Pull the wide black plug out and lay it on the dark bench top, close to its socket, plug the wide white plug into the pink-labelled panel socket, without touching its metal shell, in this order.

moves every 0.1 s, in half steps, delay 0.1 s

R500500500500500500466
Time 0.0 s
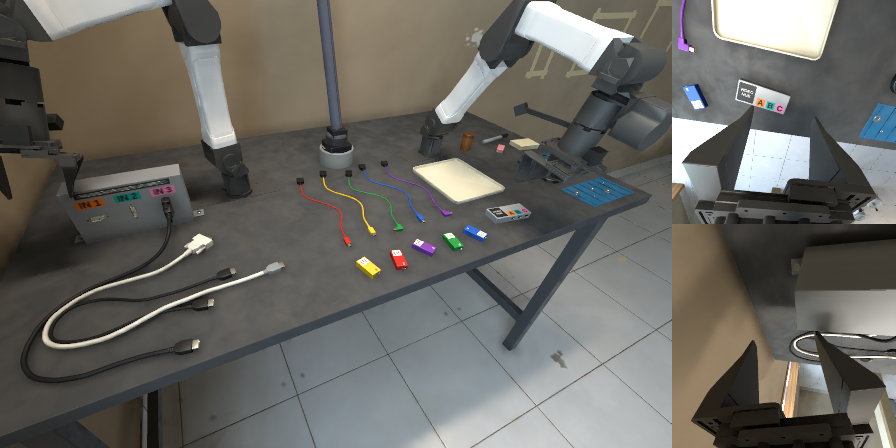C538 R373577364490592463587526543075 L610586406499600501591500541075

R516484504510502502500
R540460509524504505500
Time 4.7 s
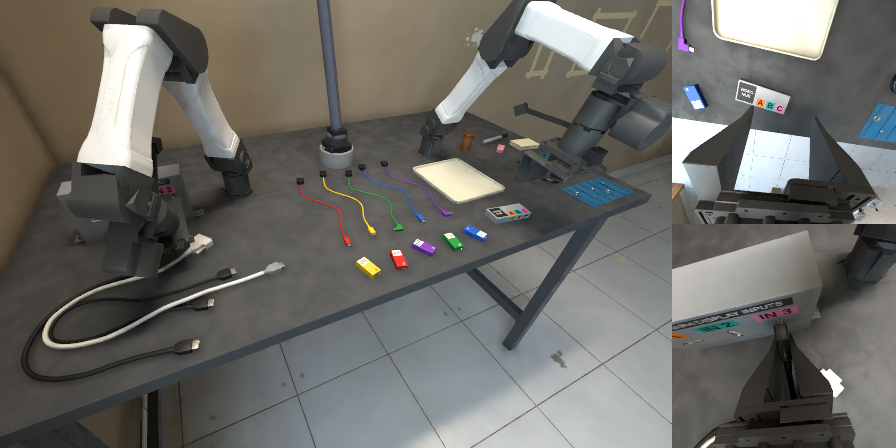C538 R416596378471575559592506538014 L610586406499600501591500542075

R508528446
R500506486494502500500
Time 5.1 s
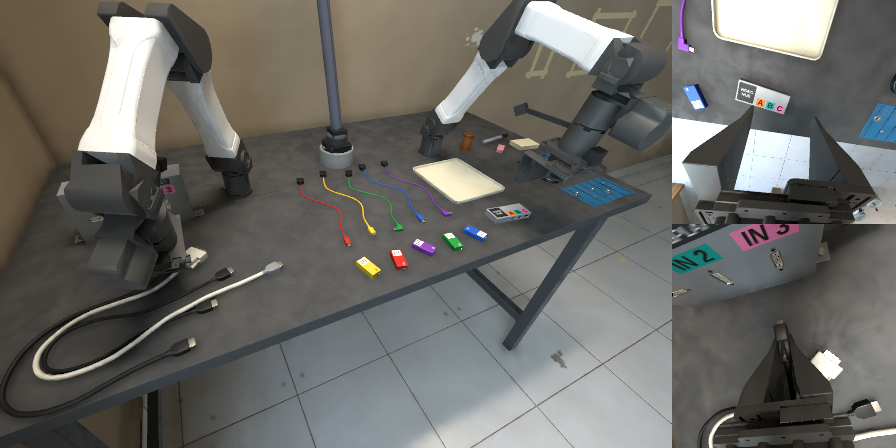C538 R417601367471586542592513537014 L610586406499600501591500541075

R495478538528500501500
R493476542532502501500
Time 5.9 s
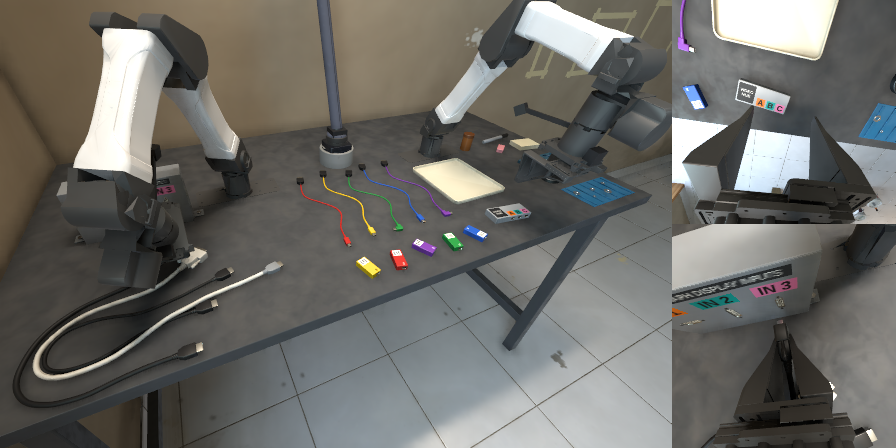C538 R417596375471574561592505538014 L610586406499600501591500541075

R482500501500516500490
R466504495496530498500
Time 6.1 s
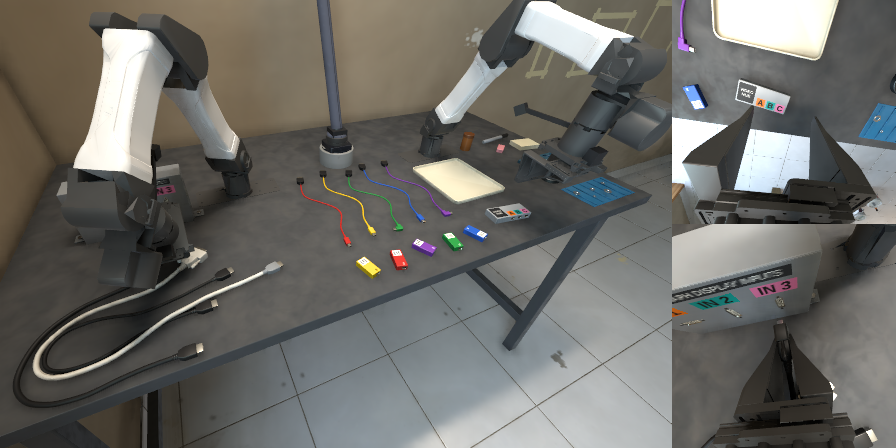C538 R416596375471574561592505538014 L610586406499600501591500541075

R454506489490540496500
R452510487486542496500
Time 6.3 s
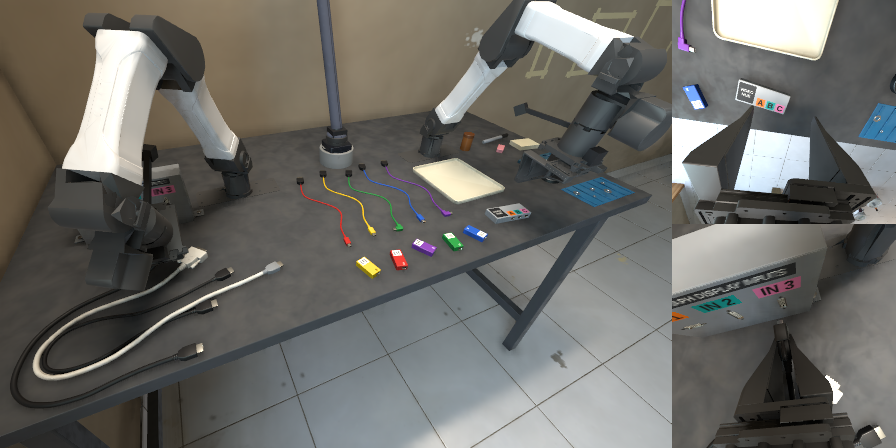C538 R414596375476575562595505531014 L610586406499600501591500541075

R458522489488538498500
R466534491492532498500
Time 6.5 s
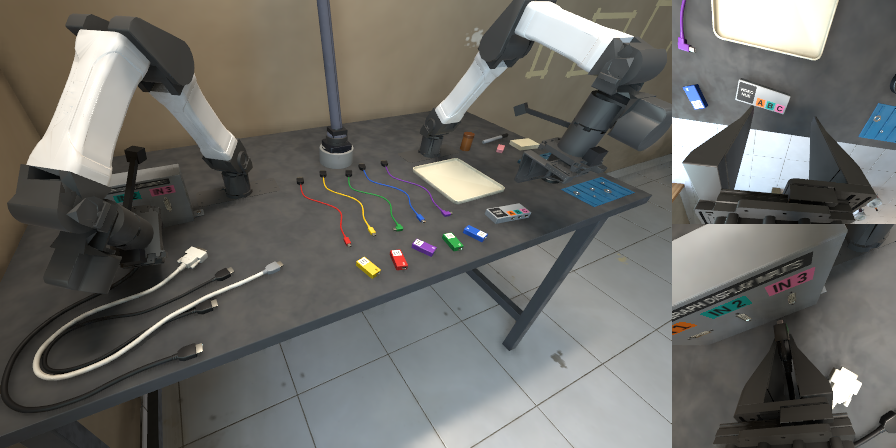C538 R410597374485578561598505519014 L610586406499600501591500541075

R478536493496522498500
R488528494498512500527
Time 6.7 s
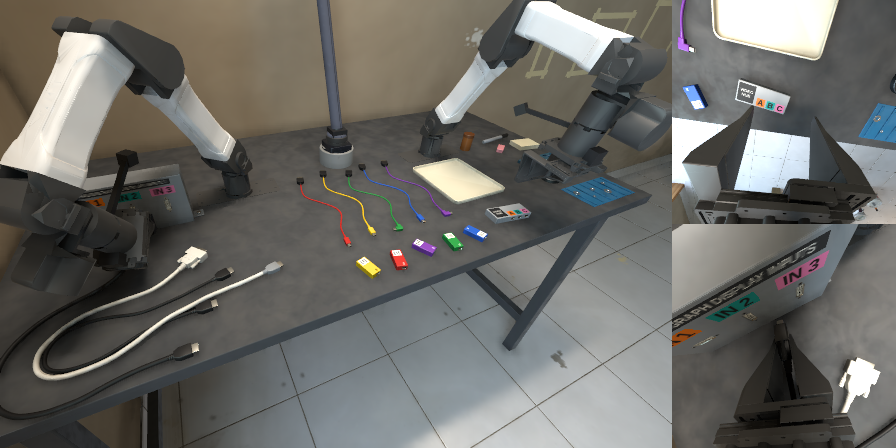C538 R407600373491579560600504509014 L610586406499600501591500541075

hold
R496508498
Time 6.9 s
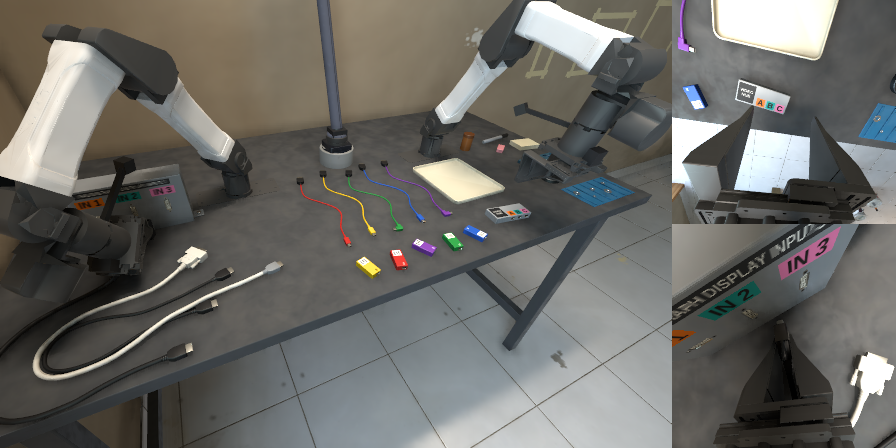C538 R406603373494580560600504505025 L610586406499600501591500541075

hold
R498504498500502500500
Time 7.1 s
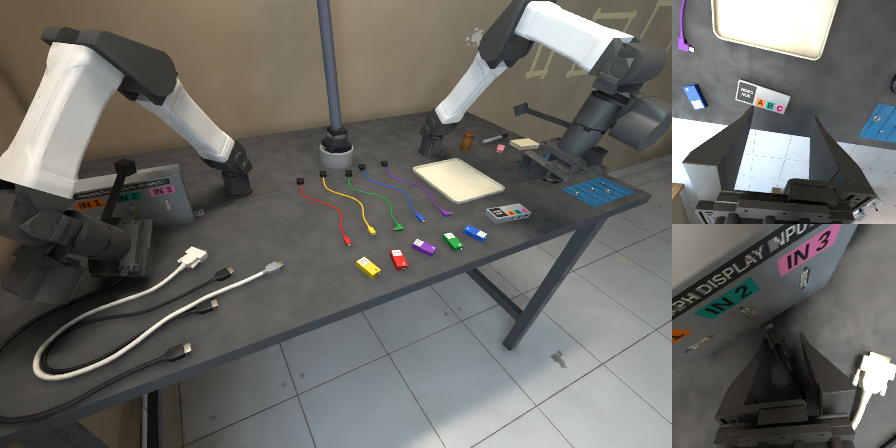C538 R405603373494580560600504504041 L610586406499600501591500541075

hold
hold
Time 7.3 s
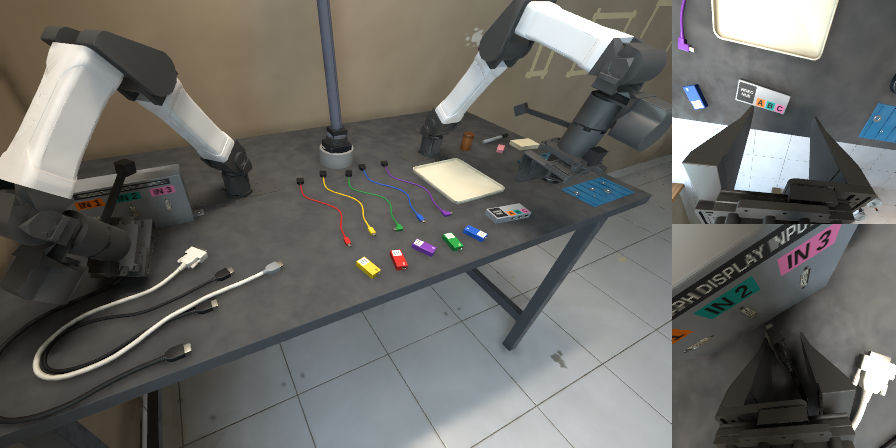C538 R405603372494580560600504504041 L610586406499600501591500542075

hold
R500482498496504500500 L455492471486532498470
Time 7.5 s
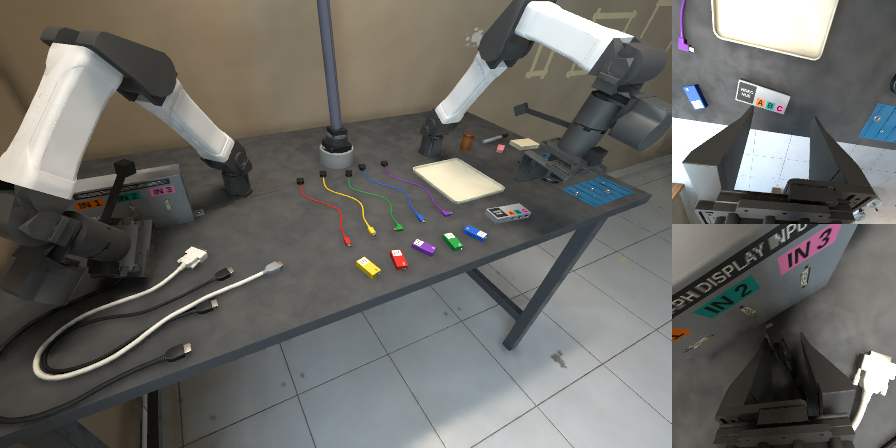C538 R405603372494580560600504504041 L610586406499600501591500541075

R502460498492508502500 L410482443472564495500
R508442494482510505500 L370476422460590491500
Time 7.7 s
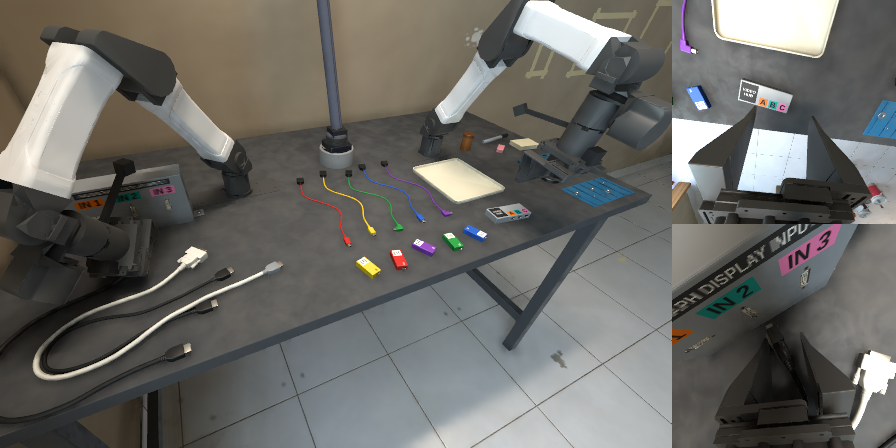C538 R405602372495580560600504503041 L607586403499600497594501534057

R518438489474512505523 L353474416456596491500
R532448483470516505500 L352476420456594491500
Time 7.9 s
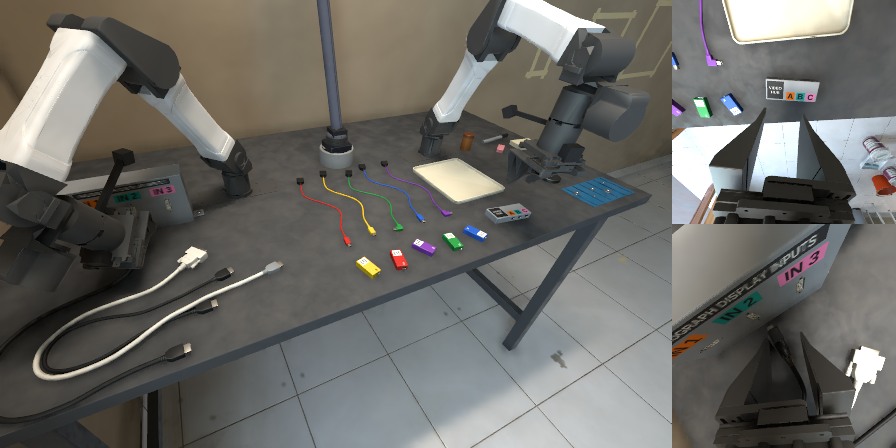C538 R406597372495583555600505500041 L595584396500599485600501506045

R543464479472520503500 L354478424458592489500
R555480474480524501500 L350480427458592487500
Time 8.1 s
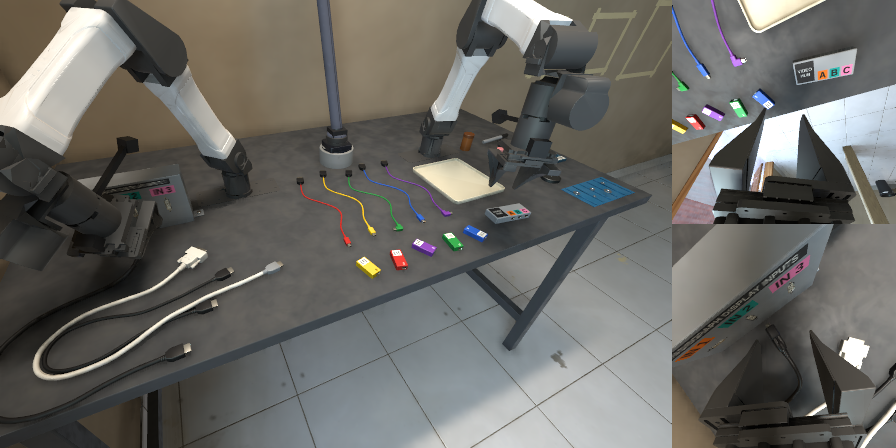C538 R409593370497588548600507495064 L582582389496596473598498478045

R559492472486526498500 L348480431456590487500
R561502470486526498500 L342484435456588487500
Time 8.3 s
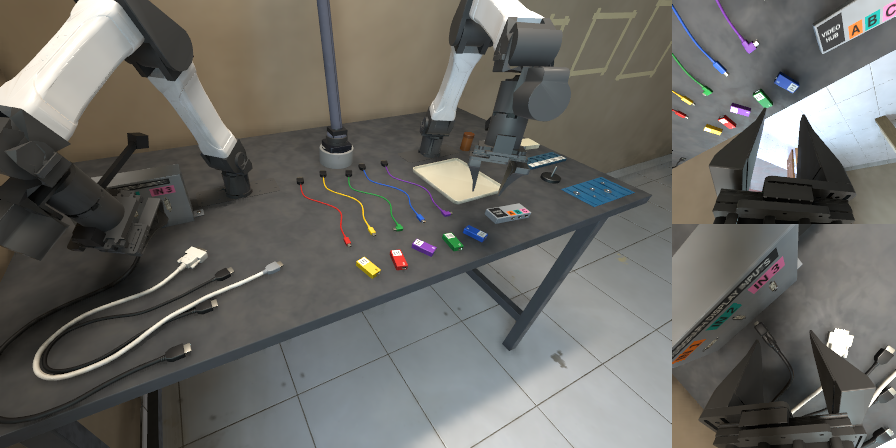C538 R414592368500590543599506487064 L569580382491592462588490454045

R561506468484526500500 L340486441454586487500
R561514466478524503500 L336486447454584489500
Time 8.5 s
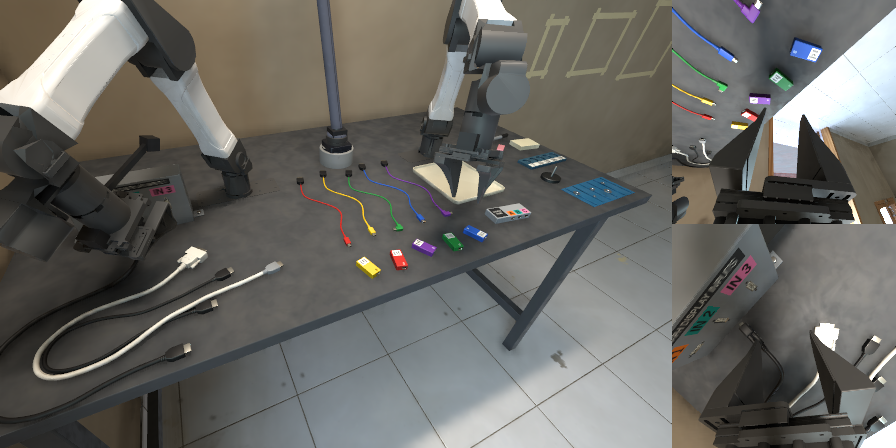C538 R419592366504592540598505479064 L556580376484587454573479435045

R561520468476526503500 L334486451452582489500
R559524472476526503500 L331486455450580490500
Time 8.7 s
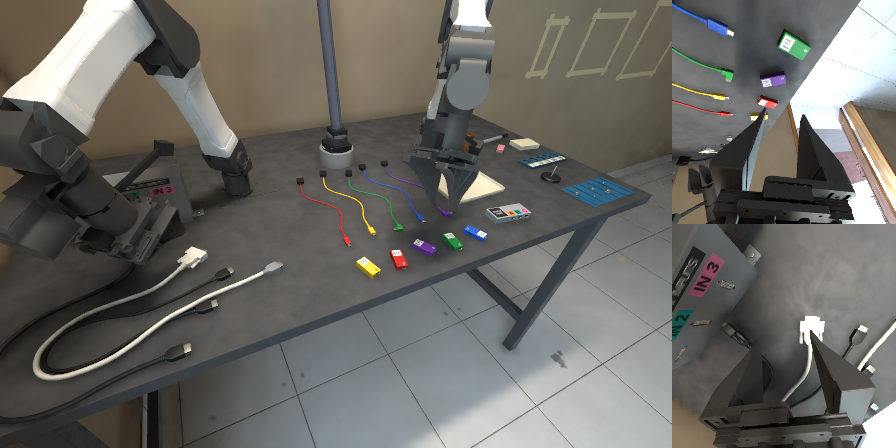C538 R424593363506594533596504472064 L542579371474581447554467423045

R553524472476524503500 L327492459450578490500
R537518481482516501500 L325502467450576490500
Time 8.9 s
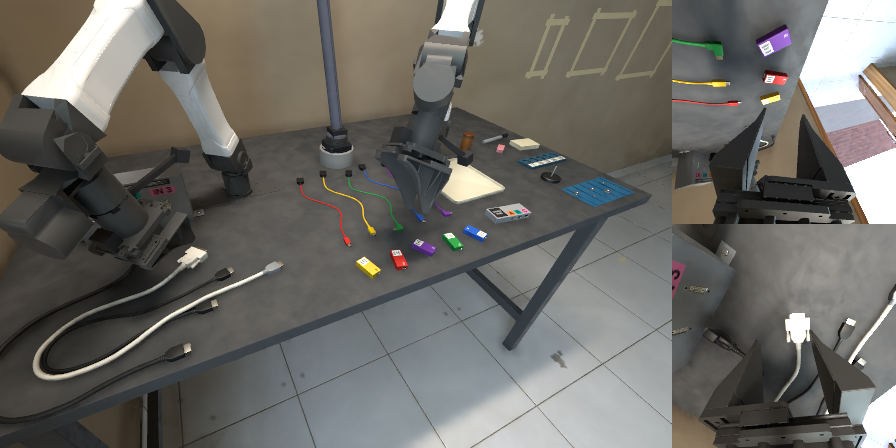C538 R429595360507596526593503464064 L527577367464573442534452419045

R522508489490508500500 L335508477452570489500
R508502496 L384510490466550493500
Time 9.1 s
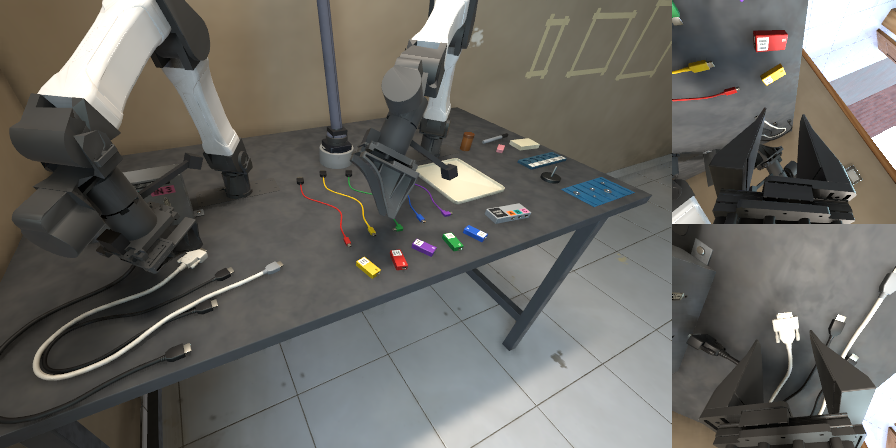C538 R432597359508597521592501460064 L513576364453565440515439422045

L438508498
hold
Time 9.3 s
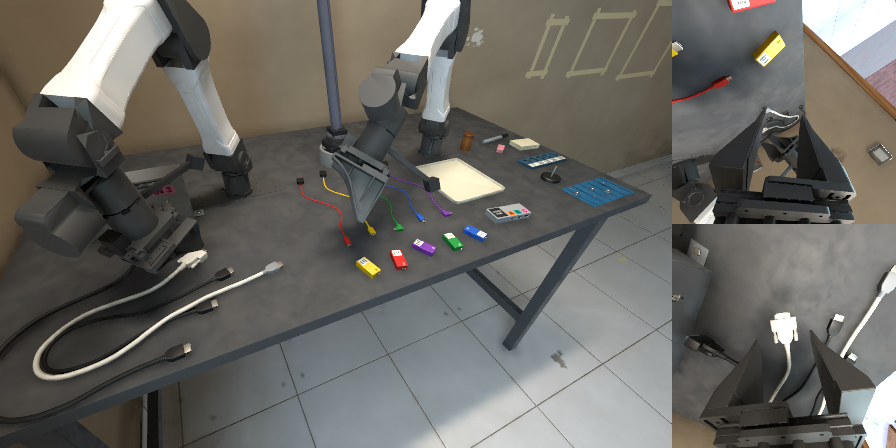C538 R432597359508597521591501460064 L503577363446560441503431427045

hold
hold
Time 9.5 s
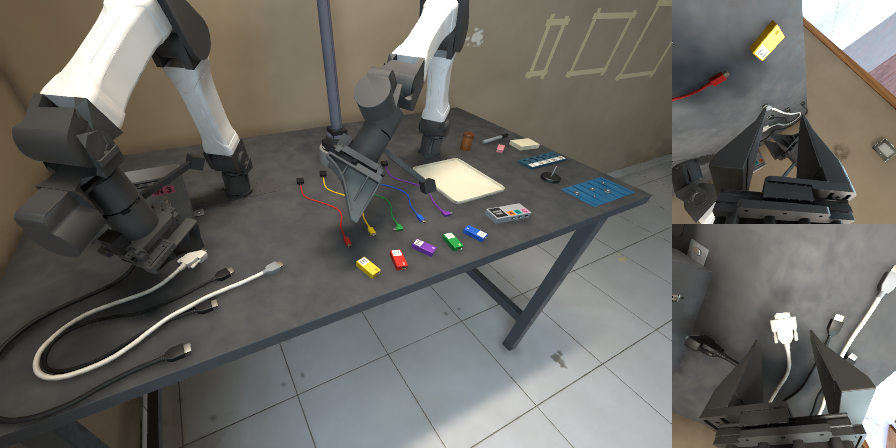C538 R432597359508597521591501460064 L502577363445559441502430428045

R504516502496506502492
R504534504494510504500
R506546508494510502500
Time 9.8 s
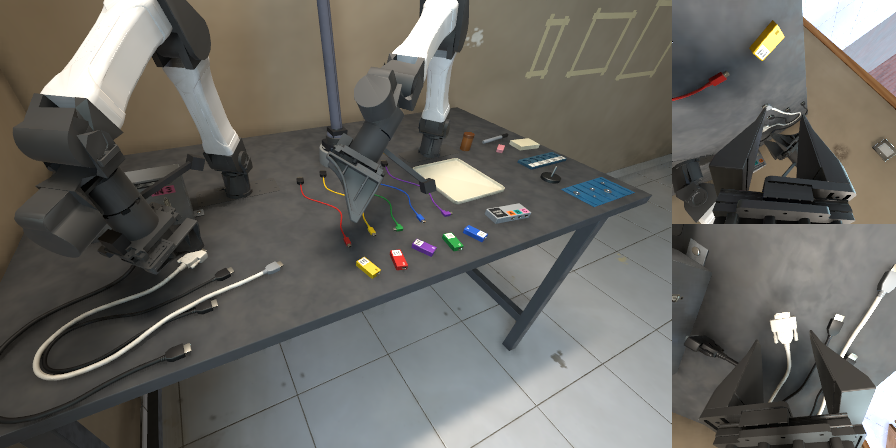C538 R432598359508598520591501459057 L502577363445559441502430428045

R506548508496506502500
R506538506
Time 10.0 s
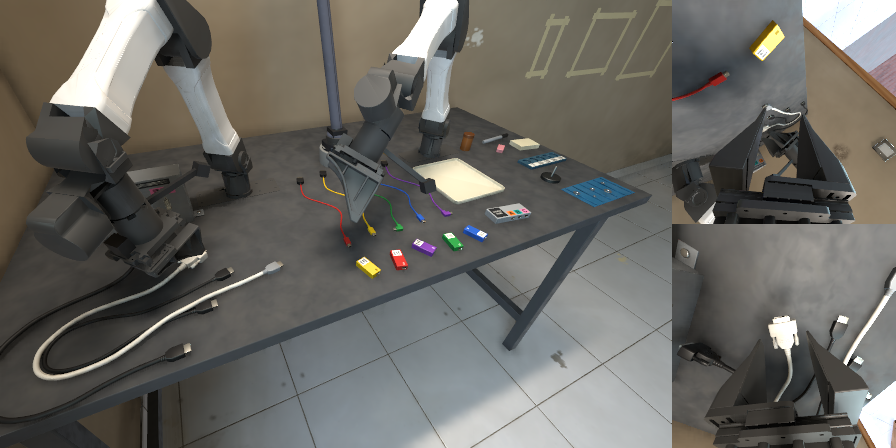C538 R433602359507598519589502455056 L502577363445559441502430428045

R502528504
R502518502
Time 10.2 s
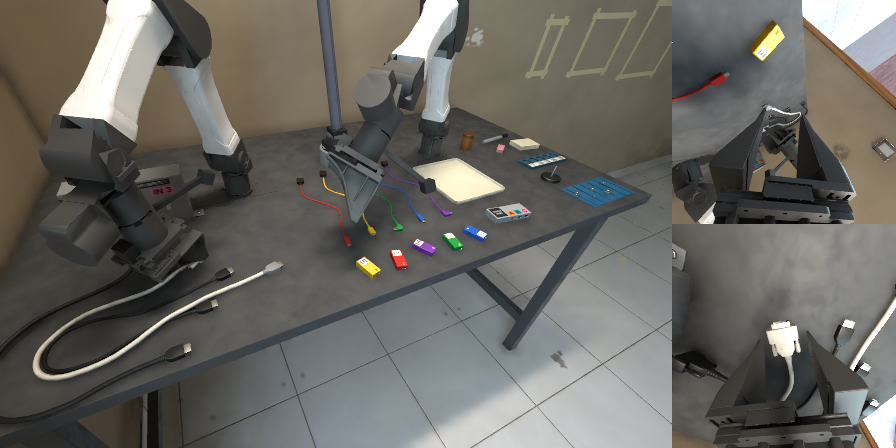C538 R433605360507598518589502455056 L502577363445559441502430428045

R502510504500502500500
hold
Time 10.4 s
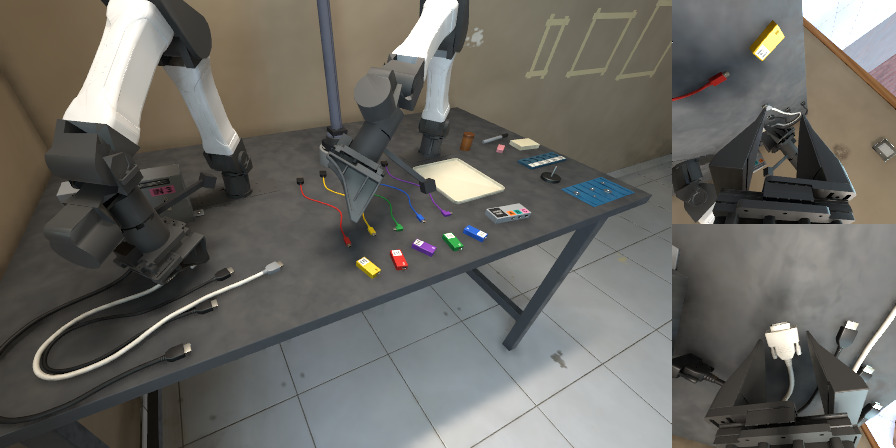C538 R433607360507598517589501454056 L502577363445559441502430428045

R502504502502500500460
R502502500500500500460
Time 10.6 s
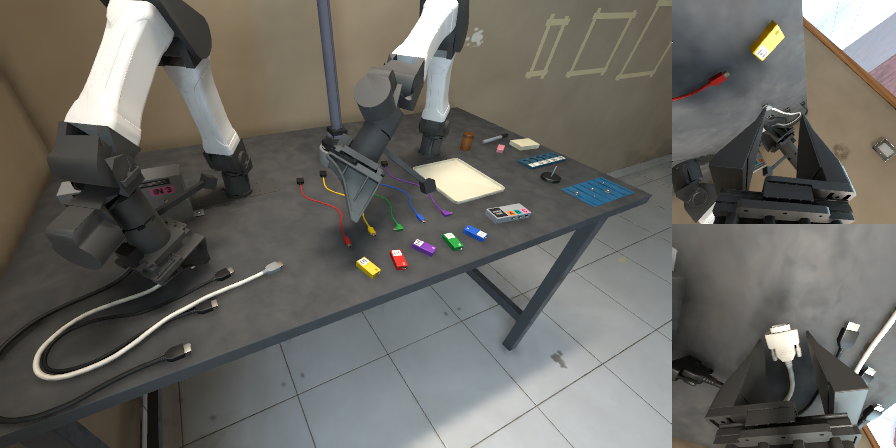C538 R433607360507598517589501454055 L502577363445559441502430428045

R500502500500500500460
R502502500500500500490
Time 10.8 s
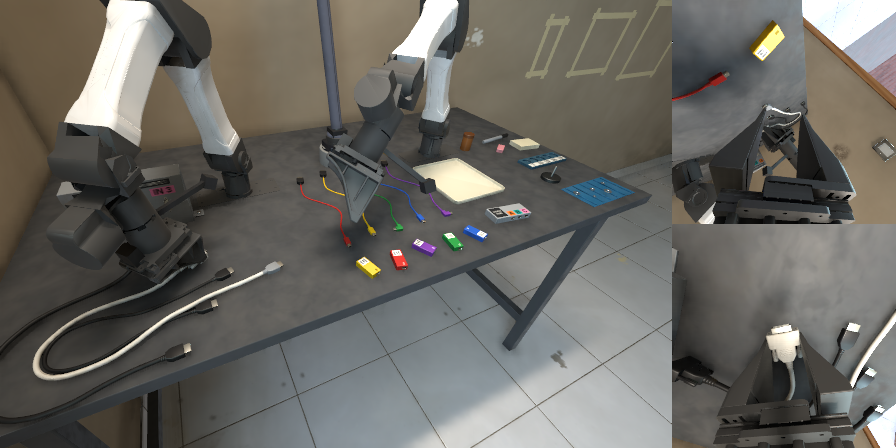C538 R433607360507598517589501454038 L502577363445559441502430428045

R502502500500500500490
R502502500500500500490
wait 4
R506478500502502498500 L462508495490516498500
R512454500504506494500 L428510492478530497500
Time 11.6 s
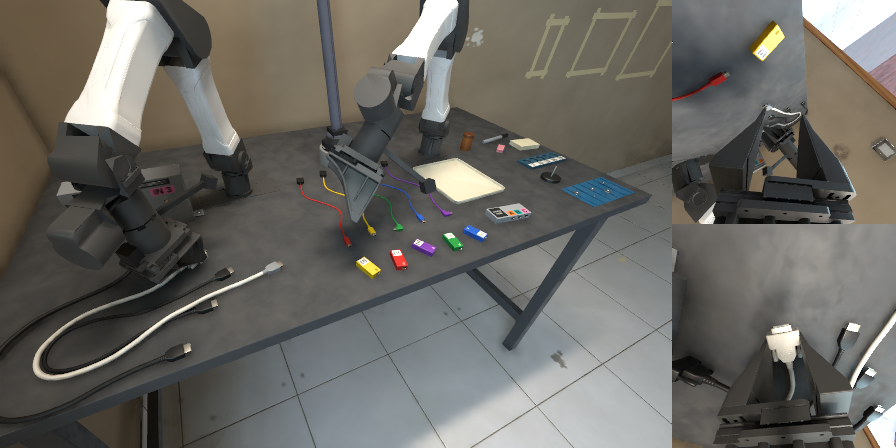C538 R433607360507598517589501454038 L501577363444559441501430428045

R524436497508514488500 L402510493470540497500
R538434497509520480500 L394508495466542497500
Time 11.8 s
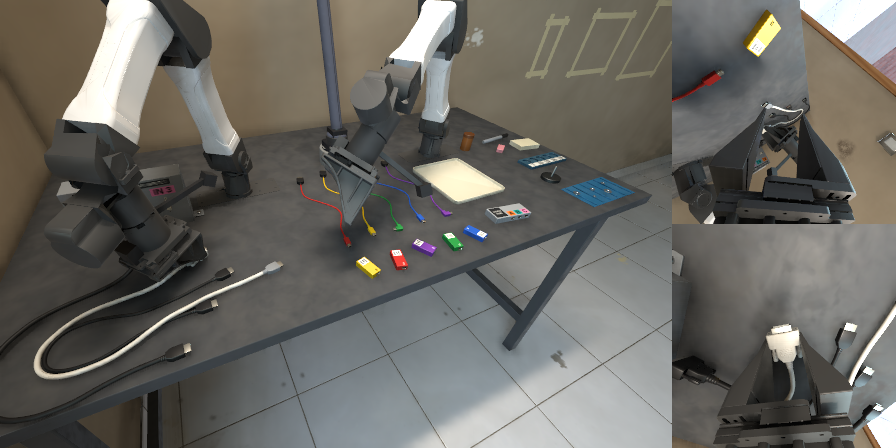C538 R434605361509598519588501453038 L497577362441557442496427432045

R548434497513526474500 L390502497464542499500
R554436498517530471500 L390500499462540499500
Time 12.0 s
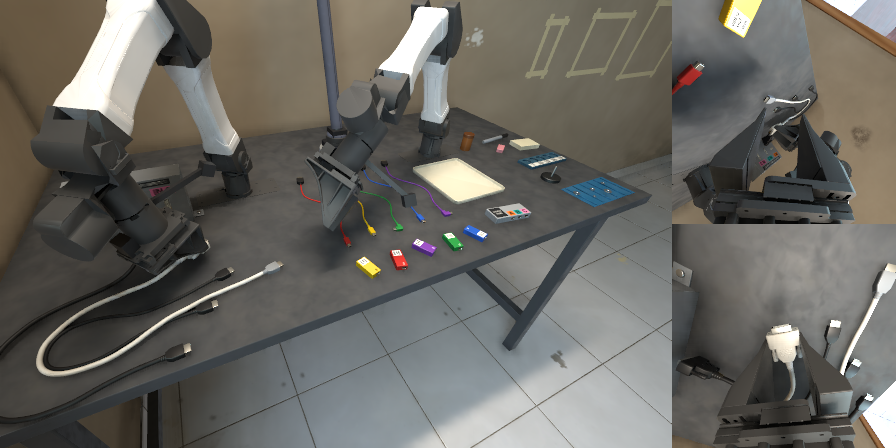C538 R437599360515597521586498448038 L488579362435552445487421440045

R556438498521532469500 L390500503462540501500
R554444498521530469500 L390504505460538501500
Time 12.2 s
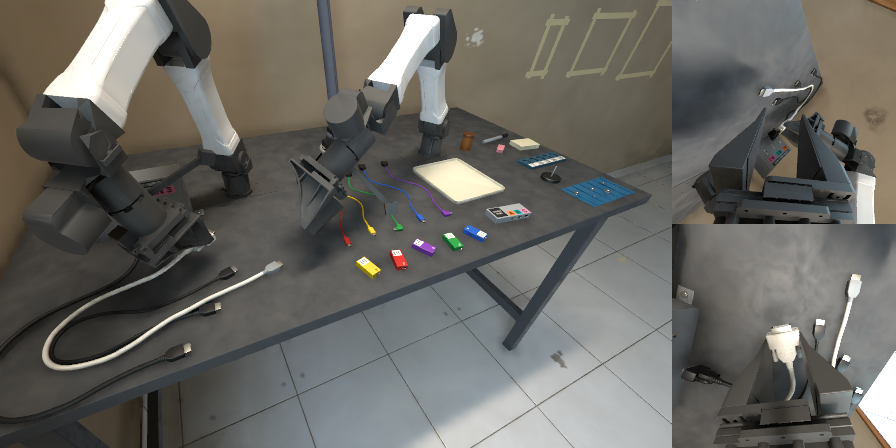C538 R441594360524594523581494441038 L479579362428546447481415452045

R538460499515522478500 L390506507460538501500
L396508509462536501500
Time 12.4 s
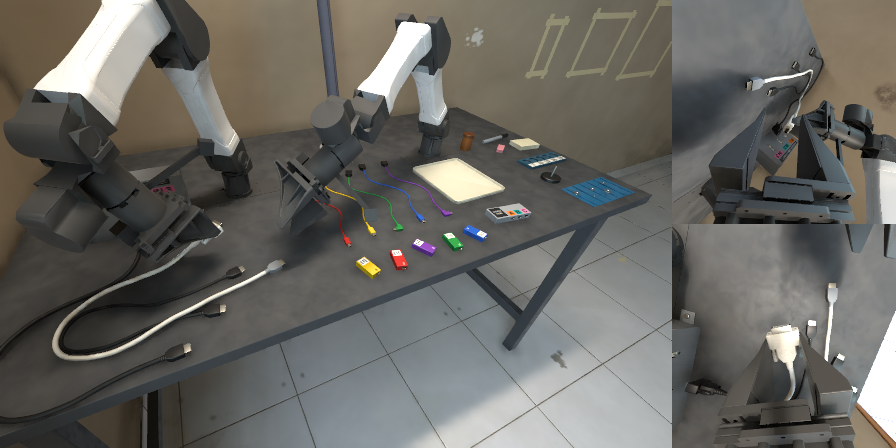C538 R446589360535590526574491434038 L470578362422539451476409465045

L426506508472526501500
hold
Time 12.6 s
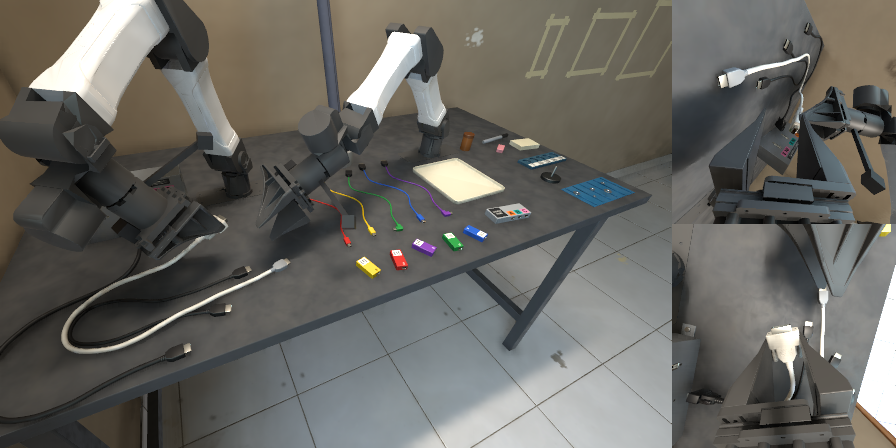C538 R448587360539588527571489430038 L461579362417534455473406479045

hold
L492500500
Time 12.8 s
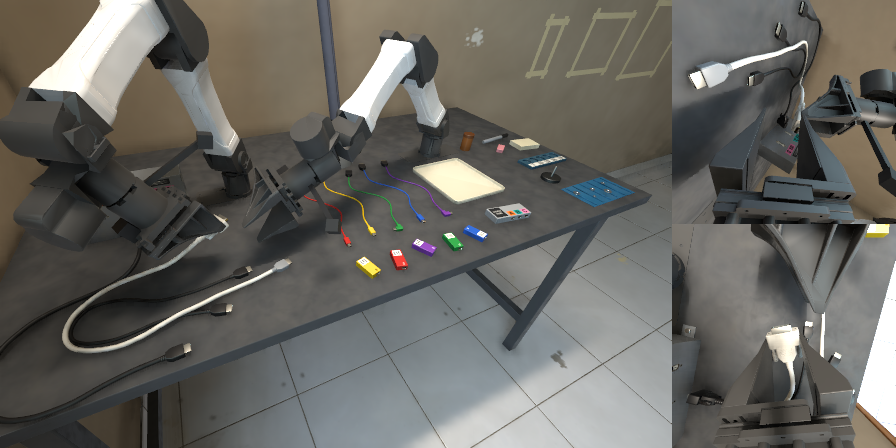C538 R448587360540588527571489430038 L457579363415531458472405485045

hold
hold
